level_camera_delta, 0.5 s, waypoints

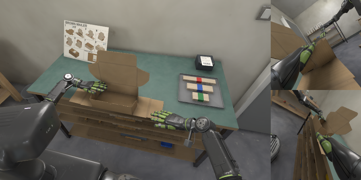R 150 716 372, -19 98 10, -77 -21 60, 27, tips 56 104 75, 26 138 103, 4 153 102, -18 145 97, -40 122 86. L -266 750 637, 58 77 -26, -76 63 17, 28, tips 55 -104 74, 26 -142 100, 5 -153 101, -17 -145 97, -40 -125 81. Base. Camera 1564, -1 73 68, 100 2 0

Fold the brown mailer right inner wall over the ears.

R478606485505515523501t500500500i501505494m500500500r500500500l500500500 L500508497500500501504t505503502i500499499m500500500r499500501l501505507 B500500500
